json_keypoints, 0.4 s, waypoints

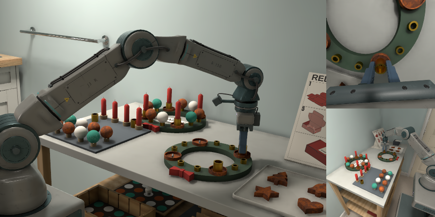R 621 -352 46, 1 -1 -100, 90 43 0, 26. Base. Camera -449 -787 491, 79 55 -28, 58 -82 3
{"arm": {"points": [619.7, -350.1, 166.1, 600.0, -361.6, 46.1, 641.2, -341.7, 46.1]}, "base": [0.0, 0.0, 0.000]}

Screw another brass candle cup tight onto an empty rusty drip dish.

{"arm": {"points": [620.2, -351.1, 166.2, 601.1, -350.2, 46.1, 640.7, -353.8, 46.3]}}
